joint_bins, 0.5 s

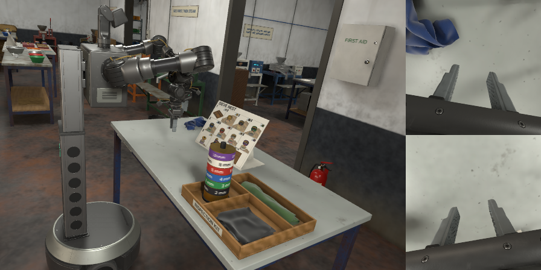R joints 110 26 -123 135 -60 -3 22, 383 -199 137, 0 0 -100, 17 99 0, 47. L joints 109 3 -129 82 -55 24 -59, 579 93 150, -1 0 -100, -75 -66 0, 46. Torso joints 749. Base. Camera -228 -1581 654, 47 81 -34, 88 -46 12

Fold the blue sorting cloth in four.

128 128 128 128 128 128 128 109 114 123 129 95 119 131 37 106 128 128 128 128
